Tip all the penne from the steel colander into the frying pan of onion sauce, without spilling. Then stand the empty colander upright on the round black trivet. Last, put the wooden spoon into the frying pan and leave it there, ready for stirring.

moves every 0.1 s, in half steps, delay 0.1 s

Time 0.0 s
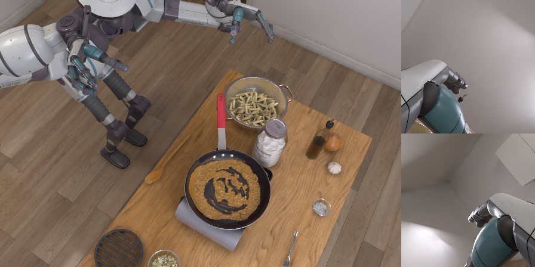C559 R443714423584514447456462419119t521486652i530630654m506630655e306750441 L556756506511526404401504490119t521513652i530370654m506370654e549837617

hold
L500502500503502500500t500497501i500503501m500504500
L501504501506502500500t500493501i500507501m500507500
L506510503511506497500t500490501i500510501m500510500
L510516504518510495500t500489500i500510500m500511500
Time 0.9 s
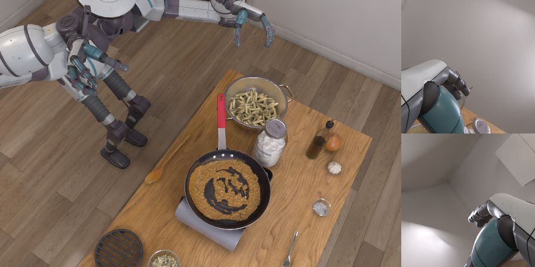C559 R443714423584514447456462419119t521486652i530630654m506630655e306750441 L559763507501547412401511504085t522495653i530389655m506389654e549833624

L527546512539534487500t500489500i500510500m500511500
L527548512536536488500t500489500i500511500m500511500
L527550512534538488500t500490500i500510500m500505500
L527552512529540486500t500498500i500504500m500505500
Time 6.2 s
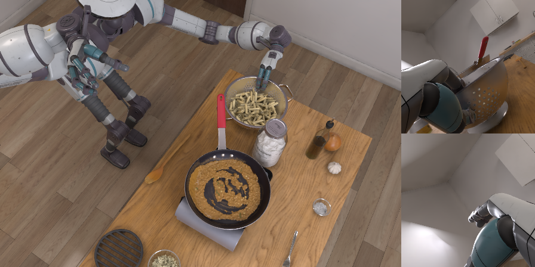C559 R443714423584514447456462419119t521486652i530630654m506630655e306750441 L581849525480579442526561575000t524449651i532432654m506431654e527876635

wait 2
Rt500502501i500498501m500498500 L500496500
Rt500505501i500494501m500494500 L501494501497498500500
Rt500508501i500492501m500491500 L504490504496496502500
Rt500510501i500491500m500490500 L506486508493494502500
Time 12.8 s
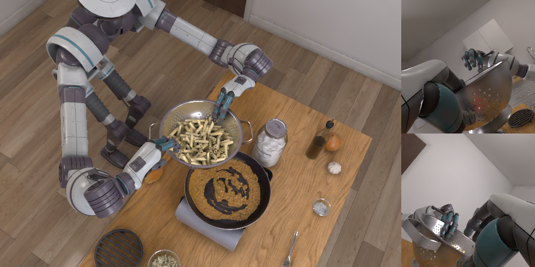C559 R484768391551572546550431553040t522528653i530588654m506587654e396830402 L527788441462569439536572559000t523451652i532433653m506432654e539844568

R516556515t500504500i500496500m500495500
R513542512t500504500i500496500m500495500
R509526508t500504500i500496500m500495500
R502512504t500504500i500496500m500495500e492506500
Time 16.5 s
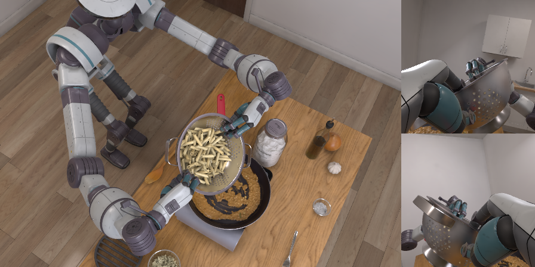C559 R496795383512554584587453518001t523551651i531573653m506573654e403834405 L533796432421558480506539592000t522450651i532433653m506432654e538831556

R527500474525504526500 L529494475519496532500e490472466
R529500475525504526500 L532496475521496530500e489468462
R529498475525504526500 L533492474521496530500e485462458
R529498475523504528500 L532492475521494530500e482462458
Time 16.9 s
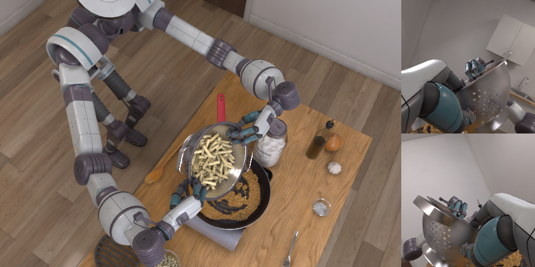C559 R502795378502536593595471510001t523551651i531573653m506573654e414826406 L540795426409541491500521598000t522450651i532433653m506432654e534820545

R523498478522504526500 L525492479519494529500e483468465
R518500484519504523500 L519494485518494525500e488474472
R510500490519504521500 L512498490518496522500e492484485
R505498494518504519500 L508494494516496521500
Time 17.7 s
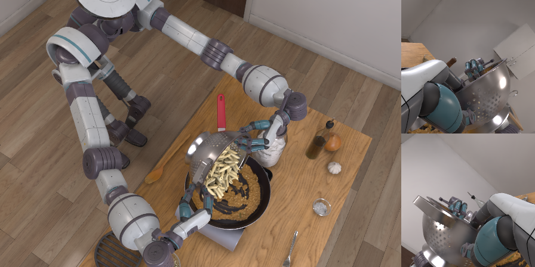C559 R506795374494512599600498506002t523551651i531573653m506573654e421818407 L543793423401514498497495600000t522450651i532433653m506432654e529812537

R499498499509504511500 L503496497509496511500e509498511
R499498499507504510500 L501498499509496511500
R500498500506504508500 L501494501507496510500
R499496501504504507500 L503498500506496508500
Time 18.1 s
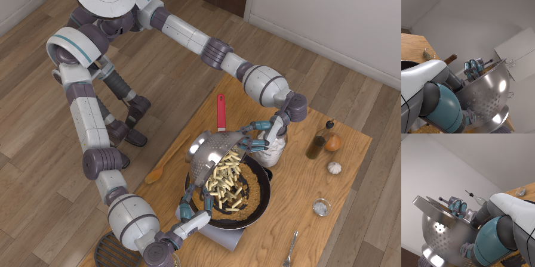C559 R506794374493505600600506506002t523551651i531573653m506573654e421819407 L543792423400507499498488599000t522450651i532433653m506432654e529810537

R500498500504504507500 L503496500504496507500
R499498499504504504500 L501496499504496507500
R499498499503504503500
R499496499500504503500
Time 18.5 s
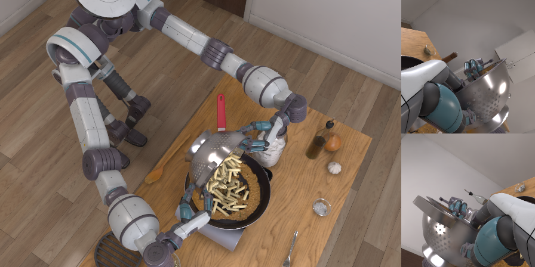C559 R506794374493501600599509507002t523551651i531573653m506573654e421820407 L544792423400502499499485599000t522450651i532433653m506432654e529811536

L501498501501496501500
hold
R500498500500504500500 L503498500
hold
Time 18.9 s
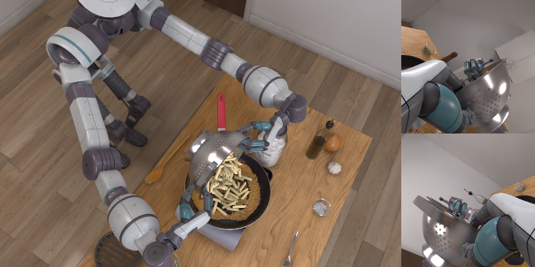C559 R506794374493500600599510507002t523551651i531573653m506573654e421820407 L544792423400502499499484599000t522450651i532433653m506432654e529811537

hold
hold
hold
hold
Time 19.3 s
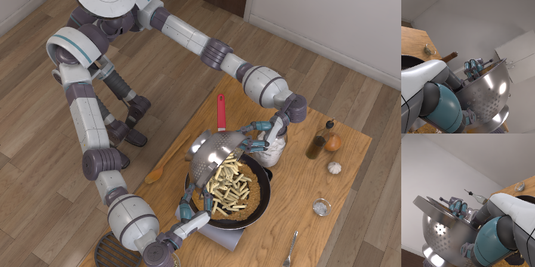C559 R506794374493500600599510507002t523551651i531573653m506573654e420821407 L544792423400502499499484599000t522450651i532433653m506432654e529811536

R500496500
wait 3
R499498499 L500496497
R497498497500504503500 L500496497501496501500
R494496495502504504500 L497496494504496504500
R491496495503504506500 L494496495504496507500
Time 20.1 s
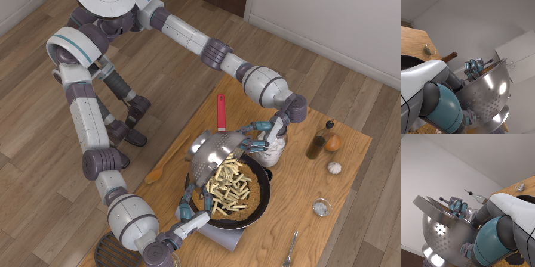C559 R506794374493500600599511507002t522551651i531573653m506573654e420820407 L543792423400502499499484599000t522450651i532433653m506432654e528811536

R490496493504504504500 L493496493504496507500e512502511
R490498493504504507500 L494496492506496505500e512496511
R490498493504504507500 L494494492506496505500e509496508
R490500493503504506500 L493500493506496505500e509506505
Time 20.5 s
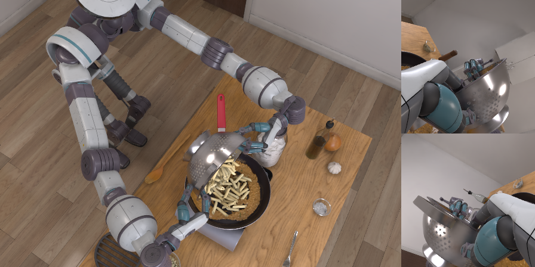C559 R504793373494496600599514507001t522552651i531573653m506573654e419820407 L542791421400498500500481598000t522450651i532433653m506432654e529809536

R494496495503504503500 L497494494e509502508
R497498497 L500498497503496503500e510504510
Le512506511
R499496499499504501500
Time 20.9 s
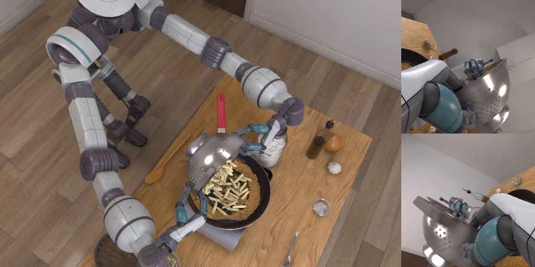C559 R502793372494493600598517507001t522552651i531573653m506573654e418821407 L541791420400495500501478598000t522450651i532433653m506431654e528809536

hold
hold
R494498500 L497496500
R490498499 L493496499
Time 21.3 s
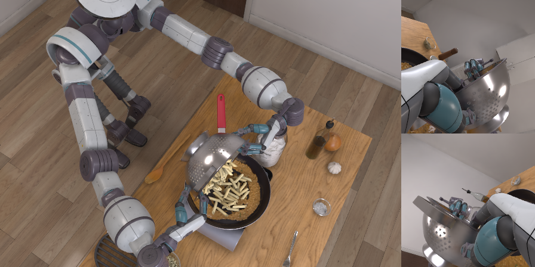C559 R502793372494493600598517507001t522552651i531573653m506573654e418821406 L541791420400495500501478597000t522450651i532433653m506431654e529809536

R482498499 L484496499501496501500
R475496501500506503500e454526490 L477496501
R473494505502506504500e452528490 L477494504503498503500e518528528
R480494509e460526493 L483494509e516524526
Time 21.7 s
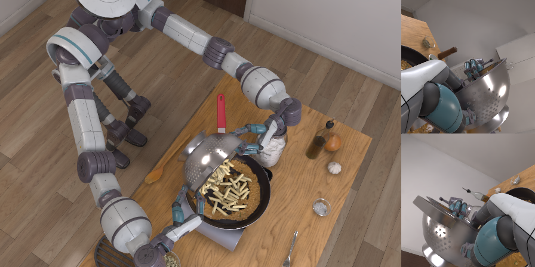C559 R499793372495493600598518506002t522552651i531574653m506573654e414824405 L538791420400494500501477597000t522450651i532433653m506431654e531812539

R498494514503504503500 L498494514503496506500e521518528
R511496521 L512494519e521514528
R518492522502502504500 L519492523504496504500e516510526
R518494522502502504500 L518494525504496504500e518510525
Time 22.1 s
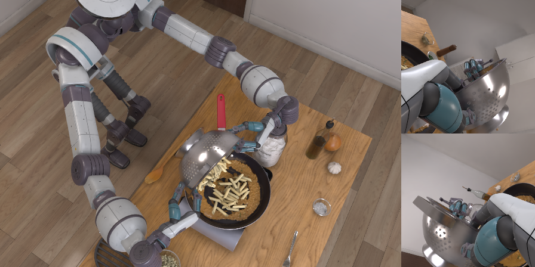C559 R498792375495491599598519506001t522552651i531574653m506573654e409828405 L536790423400492500502476597000t522450651i532433653m506432654e533815543

R516492524502504504500 L516492524e516510526
R516494524502504504500 L518494525504496504500e516508526
R513494518502504504500 L515494519504496504500e515506522
R510496512502504504500 L512494514504496504500e512504519
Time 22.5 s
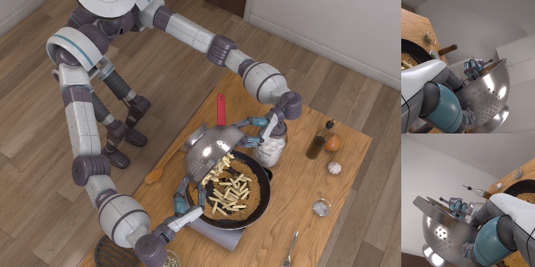C559 R501791380495489599597522507001t522552651i531574653m506573654e409831405 L540789428401490500503474596000t522450651i532433653m506431654e536816547

R501498501503504506500 L500496503504496504500e509506511
R491496492 L493494493504496504500e504504504
R484498482503504503500 L485496483504496504500e500504497
R480498478502504504500 L482498478504496504500e497506494
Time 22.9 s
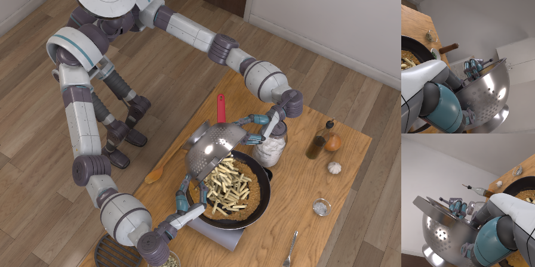C559 R502790381495487599597524508001t522552651i531574653m506573654e409831405 L541788429401487499503472596000t522450651i532433653m506431654e536817548

R478500477503504506500 L481500477504496504500e498504493
R480500478 L482500478504496504500e498504493
R485498481503502506500 L485496481504496504500e498500493
R492494485503502506500 L492494485506496505500e498498493
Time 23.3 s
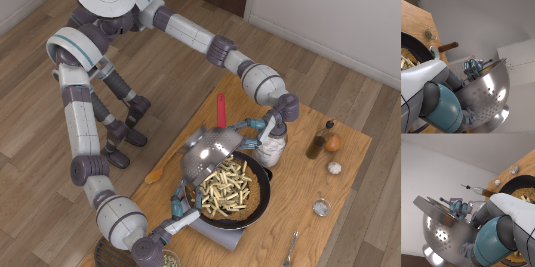C559 R498790376496484599596527509001t523552651i531574653m506573654e408829405 L536788424401484499504469595000t522450651i532433653m506431654e534816545

R504490490503504508500 L505490491507496507500e500494494
R514488497505504510500 L516486498509496508500e500490494
R518486501507504510500 L521486501509496508500e500486494
R520486502506504508500 L523486502509498508500e498484496
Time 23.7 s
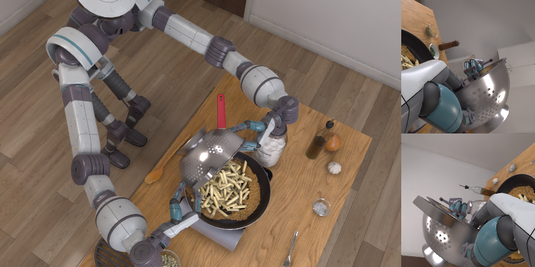C559 R499789374496480598595531510002t522552651i531574653m506573654e410827405 L537786422402480498506465594000t522450651i532433653m506431654e533815543

R516492501503504508500 L517492502507498507500e501490496
R511494500 L513492501504496504500e504494501
R504494498500502503500 L506492500e506498505
Le504504507
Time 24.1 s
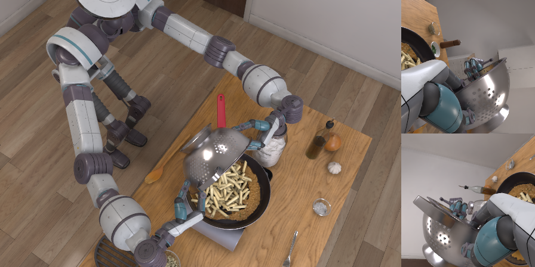C559 R502787374498476597593535511002t523552651i531574653m506573654e412825405 L541784422403475497507462592000t522449651i532433653m506431654e532812541

R497500500499504501500
R499498499
hold
R500498500
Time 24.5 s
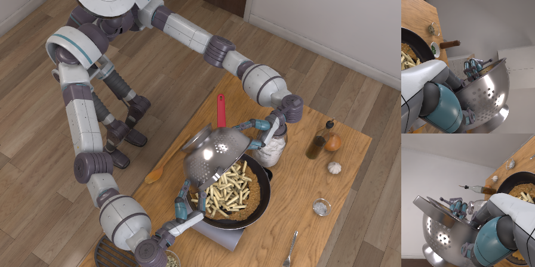C559 R502787374497475597593535511001t523552651i531574653m506573654e413825405 L541784422403475497507462592000t522450651i532433653m506431654e532812541

R497496503496504499500 L499494504500498497500
R492492506493504496500 L493492507497498494500
R483486512490502490500 L482486513493496490500
R475480518485502486500 L477480519488496486500
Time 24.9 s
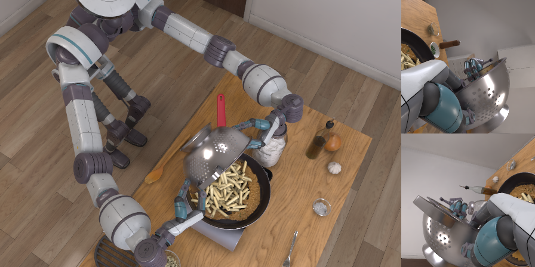C559 R501786375497477597594534511001t523552651i531574653m506573654e412825405 L540783423403476498507463593000t522449651i532433653m506431654e532812541

R468472525480504481500 L468474528484496479500
R463468528477504475500 L461472529479496475500
R461472527474504473500 L461478529475496471500
R464478524471506473500 L467484524472496471500
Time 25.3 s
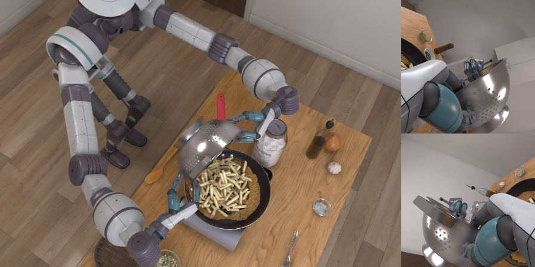C559 R495782380495489599597521507001t523552651i531574653m506573654e406828404 L534780428401490499502474597000t522450651i532433653m506431654e537815549

R468486519469506471500 L475496518471498470500
R471492516468506470500 L479504513469498471500
R475498515468508470500 L483510509468498470500
R476502513468508470500 L486516506468498470500
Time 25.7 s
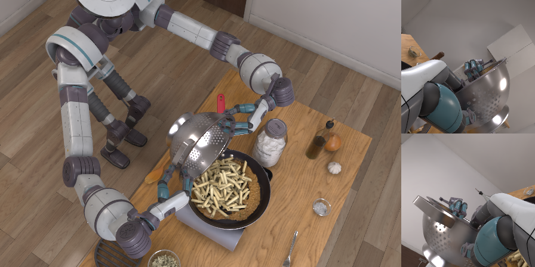C559 R489780384496512599600501504001t523552651i531574653m506573654e400830403 L527779432401512500500495600000t522450651i532433653m506432654e539818554

R478504512466508468500e460516496 L487514505468498470500
R478504512466508468500 L487514505465498470500e512506517
R478506512466508468500 L490514505465498470500e512506517
R479504513468508467500 L492510503465498470500e507510513
